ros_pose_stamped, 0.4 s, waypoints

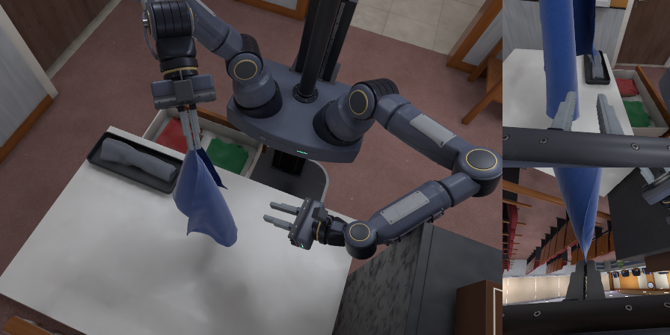R 504 -133 1360, 68 46 -57, -57 82 0, 2. L 474 41 1096, -9 -93 -36, -100 10 0, 28. Base. Camera 809 72 1940, -45 -13 -88, -36 93 5
right_pose: {position: {x: 0.5039, y: -0.1330, z: 1.3602}, orientation: {x: -0.264, y: 0.847, z: 0.137, w: 0.441}}
right_gripper: {position: 0.0020}
left_pose: {position: {x: 0.4741, y: 0.0407, z: 1.0964}, orientation: {x: 0.556, y: -0.611, z: 0.378, w: 0.418}}
left_gripper: {position: 0.0281}
base: {forward: 0.0000, left: 0.0000, turn_left: 0.000}

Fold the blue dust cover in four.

right_pose: {position: {x: 0.5066, y: -0.1326, z: 1.3584}, orientation: {x: -0.264, y: 0.846, z: 0.139, w: 0.441}}
right_gripper: {position: 0.0000}
left_pose: {position: {x: 0.4739, y: 0.0394, z: 1.0958}, orientation: {x: 0.560, y: -0.606, z: 0.382, w: 0.416}}
